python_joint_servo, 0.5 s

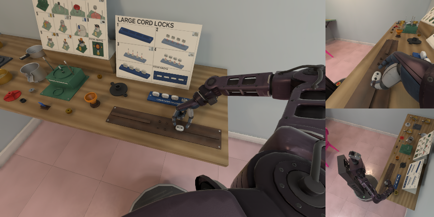R joints 80 71 -114 99 146 -50 -50, 350 -206 41, -52 38 -77, 60 80 0, 24, tips 12 14 105, 12 65 105, 6 36 62, -8 34 55, -18 33 50. Torso joints 640. Base. Head -22 54. Camera 118 -30 551, 54 -22 -81, -38 -93 0
arm.servo_j([1.389, 1.238, -1.993, 1.728, 2.542, -0.870, -0.867])
arm.gripper.move(0.024)
arm.move_thumb(0.012, 0.014, 0.105)
arm.move_index(0.012, 0.065, 0.105)
arm.move_middle(0.006, 0.036, 0.062)
arm.move_ring(-0.008, 0.034, 0.055)
arm.move_little(-0.018, 0.033, 0.050)
torso.move(0.640)
base.move(0.000, 0.000, 0.000)
head.move(-0.389, 0.951)

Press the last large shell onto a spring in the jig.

arm.servo_j([1.349, 1.214, -1.986, 1.701, 2.555, -0.853, -0.898])
arm.gripper.move(0.025)
arm.move_index(0.012, 0.065, 0.106)
arm.move_middle(0.006, 0.037, 0.062)
arm.move_little(-0.017, 0.033, 0.050)
